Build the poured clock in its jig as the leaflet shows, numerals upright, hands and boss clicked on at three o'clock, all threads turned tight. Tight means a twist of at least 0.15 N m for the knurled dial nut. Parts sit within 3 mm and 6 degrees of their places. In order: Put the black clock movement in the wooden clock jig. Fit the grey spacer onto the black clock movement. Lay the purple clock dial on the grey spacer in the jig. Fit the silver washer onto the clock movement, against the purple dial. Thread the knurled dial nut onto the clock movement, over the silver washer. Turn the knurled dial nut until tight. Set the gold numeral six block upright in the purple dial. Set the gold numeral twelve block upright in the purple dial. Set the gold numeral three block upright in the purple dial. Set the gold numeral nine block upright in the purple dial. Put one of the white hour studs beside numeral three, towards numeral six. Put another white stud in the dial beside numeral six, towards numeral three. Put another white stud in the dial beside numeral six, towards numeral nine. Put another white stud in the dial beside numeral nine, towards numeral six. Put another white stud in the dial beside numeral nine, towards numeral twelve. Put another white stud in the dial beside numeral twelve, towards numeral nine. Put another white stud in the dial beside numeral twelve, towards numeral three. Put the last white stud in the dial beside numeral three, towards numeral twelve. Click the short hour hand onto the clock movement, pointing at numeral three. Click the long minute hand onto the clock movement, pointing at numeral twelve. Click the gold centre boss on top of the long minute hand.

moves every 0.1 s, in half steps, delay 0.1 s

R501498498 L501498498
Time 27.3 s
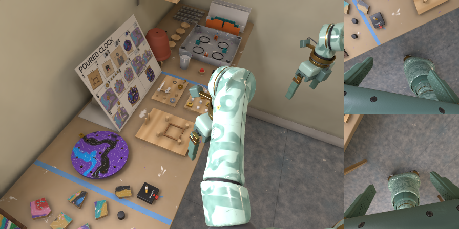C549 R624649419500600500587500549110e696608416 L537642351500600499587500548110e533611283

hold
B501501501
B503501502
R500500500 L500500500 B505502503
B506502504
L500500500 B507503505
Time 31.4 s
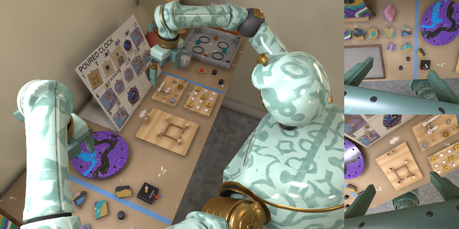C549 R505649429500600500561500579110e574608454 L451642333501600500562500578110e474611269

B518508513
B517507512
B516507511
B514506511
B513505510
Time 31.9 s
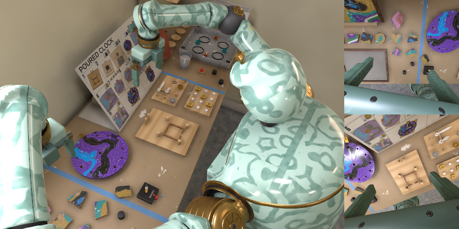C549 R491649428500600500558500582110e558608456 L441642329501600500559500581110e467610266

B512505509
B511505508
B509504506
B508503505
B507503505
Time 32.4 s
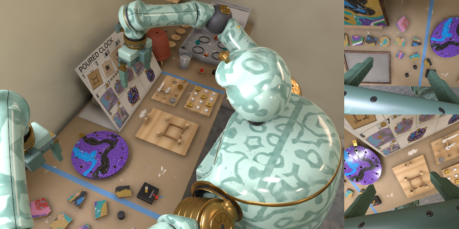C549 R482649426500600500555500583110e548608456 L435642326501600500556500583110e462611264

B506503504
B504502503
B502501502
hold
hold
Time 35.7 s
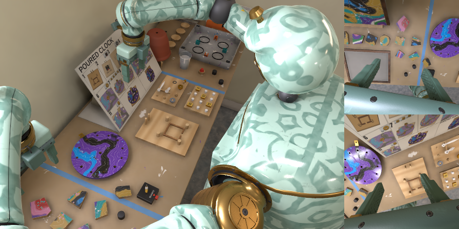C549 R482647429500600500550500586070e550598456 L438640327501600500555500584076e464594260

R568500576500474500500 L600508541500496500500
R570508577501474498500 L602518542500494500500
R568516576501476498500 L600528541
R568522576501476498500 L598536541501496498500
R567532573501474498500 L592548538501494498500
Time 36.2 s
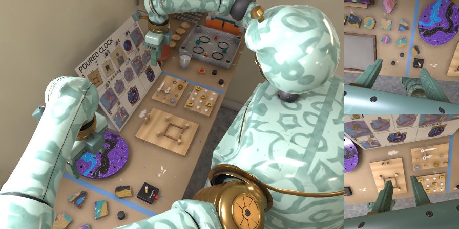C549 R500648449499600500529500596036e570601469 L465643338499600499551501586076e462590266

R564538570501474498500 L587558536
R561548566501474498500 L579568533501496498500
R558558563501474498500 L572578530503494499500
R551566556500476500500 L561586525
R547574550500476500500 L552594521503496499500
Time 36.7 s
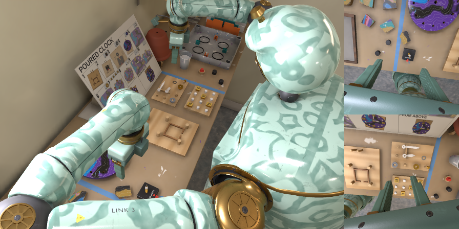C549 R517660468500600500504500600036e589611474 L487659347500600499546501589076e457592282

R538584539501474498500 L541602517501494498500
R529586529501476498500 L530602512e491578544
R518572518500480500500e518536494 L517586507502498501500e496572524
R511552509502486501500 L508564501502498501500
R506528502 L504536500
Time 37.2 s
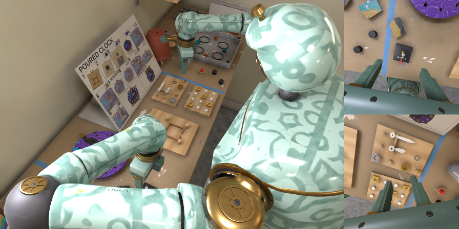C549 R526681478500600499482501598036e598622473 L497685350500600499543501590076e454608296

R500508500
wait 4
R501498498
hold
hold
hold
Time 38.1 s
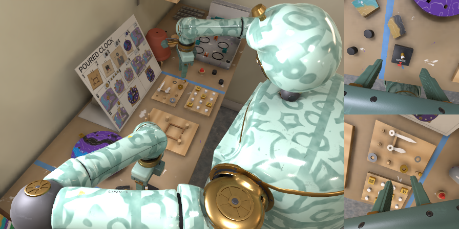C549 R526685478500600500480500598036e599624473 L497689350500600500542500591076e454612297

R500498500 L502520501
L506542500502502501500
L506558500502504501500
L503566499
L503564499500502500500
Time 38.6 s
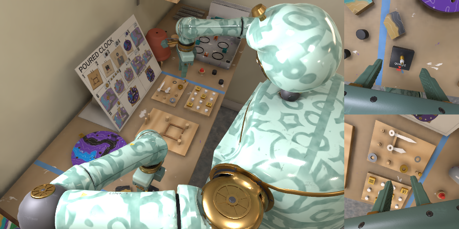C549 R526685478500600500480500598036e599624473 L498699351500600500544500590076e454618298

L503554499
L500540500
L501528498
L501514498
hold
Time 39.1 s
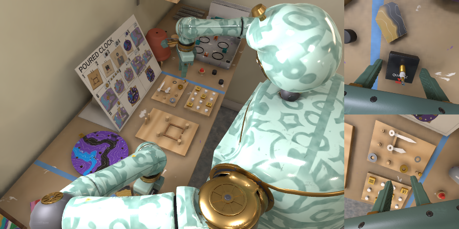C549 R526685478500600500480500598036e599624473 L499711350500600500544500590076e456628299

L500500500
L500500500500500500469
hold
hold
hold
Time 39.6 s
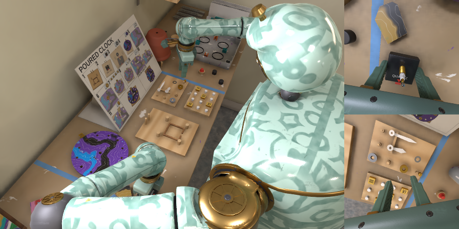C549 R526685478500600500480500598036e599624473 L498712351500600500544500590055e456628299

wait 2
L501486498
L501474498
L500466500
L502460505
L509452530500498500500
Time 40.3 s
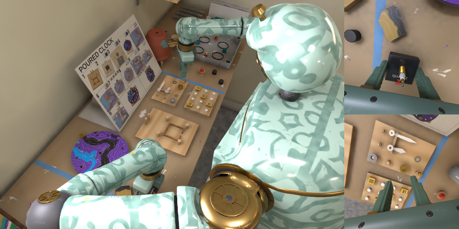C549 R526685478500600500480500598036e599624473 L498706351500600500545500590055e455625298

L520448556
L527456581500498500500
L531468597500496500500
L533478604
L534486605500498500500
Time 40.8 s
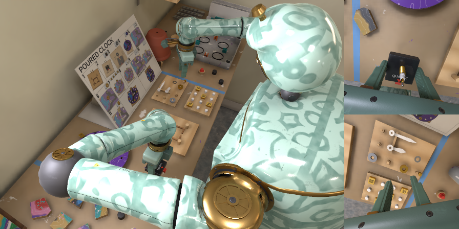C549 R526685478500600500480500598036e599624473 L505695370500600499542501591055e457617317

L534490605503496499500
L534494605
L533500604503498499500e553518580
L533506604502498501500e559524576
L533514604502496501500
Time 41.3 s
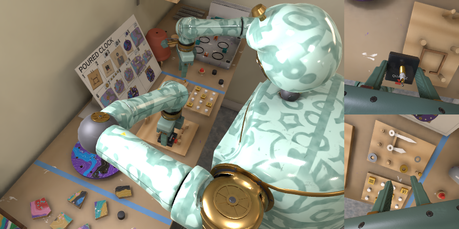C549 R526685478500600500480500598036e599624473 L514694399500600499540501592055e470618342

L528524594
L518538561
L507544525
L500532504
R501498498
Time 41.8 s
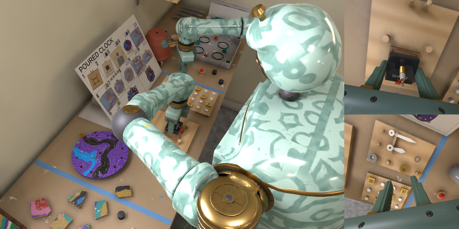C549 R526685478500600500480500598036e599624473 L520702416500600499539500592055e485626356

hold
hold
hold
L504500500
L509500499500502500500
L507504499
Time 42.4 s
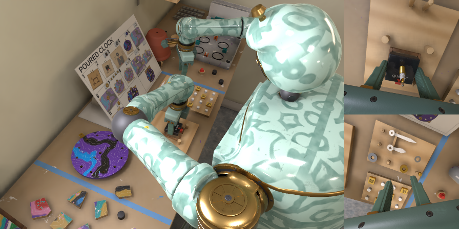C549 R526685478500600500480500598036e599624473 L520703416500600500539500592055e485627355

L503508499
L501510498
L501510498
L500510500
L500510500
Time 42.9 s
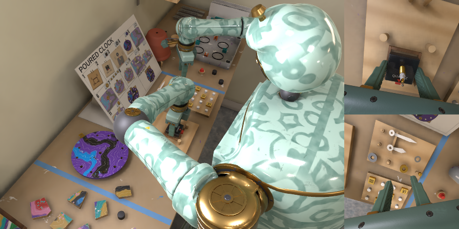C549 R526685478500600500480500598036e599624473 L521706415500600500539500592055e486629356

L500510500
L500510500
L501510498
L501510498
hold
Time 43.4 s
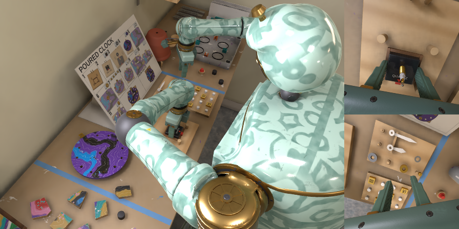C549 R526685478500600500480500598036e599624473 L521709415500600500539500592055e487631356

L500498500
hold
hold
hold
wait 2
R490496476500490500500 L501500498500500500513
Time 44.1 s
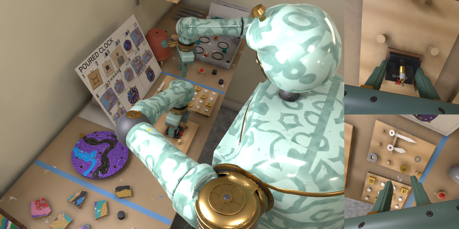C549 R526685478500600500480500598036e599624473 L521709415500600500539500592055e487631356

R481496451500478500500
R474508433500468500500
R470528425500464500500 L500496500
R474550433500462500500 L500476500
R481566447498464499500 L500452500
